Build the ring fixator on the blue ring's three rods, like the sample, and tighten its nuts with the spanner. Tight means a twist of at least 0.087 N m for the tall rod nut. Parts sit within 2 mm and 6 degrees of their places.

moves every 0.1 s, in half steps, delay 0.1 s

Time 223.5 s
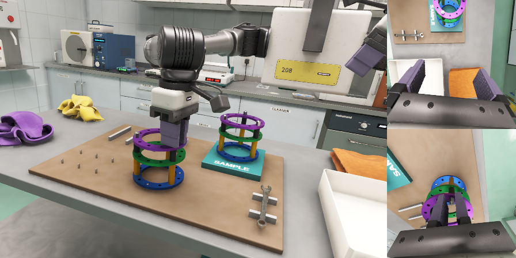C519 R495548364500600500469500405017e479506445 L588507384461589522551501586094e675509369

R500500500500390500500
R500500500502390499500
R498500501502392499500
R500498500500394500500
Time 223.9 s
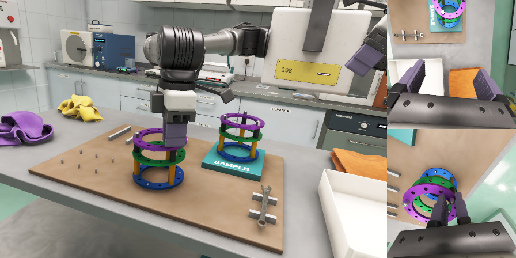C519 R495548364500600500548500412017e479505444 L588507384461589522551501586094e675509369

R500500500500392500500
R500500500500392500500
R500500500500392500500
R500500500500400500500
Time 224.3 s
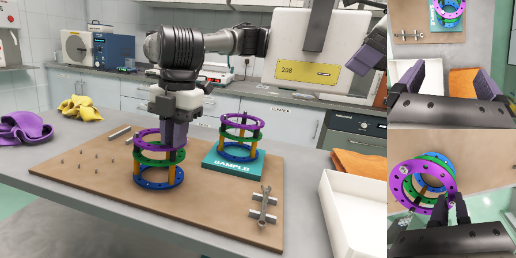C519 R495548364500600500597500474017e479504445 L588507384461589522551501586094e675509369

R500500500500436500500
hold
hold
hold
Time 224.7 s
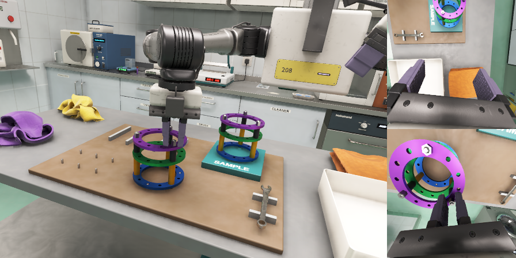C519 R495548364500600500600500502017e479504445 L588507384461589522551501586094e675509369

R500500500500500500497
R500500500500500500496
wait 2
R500500500500500500497
hold
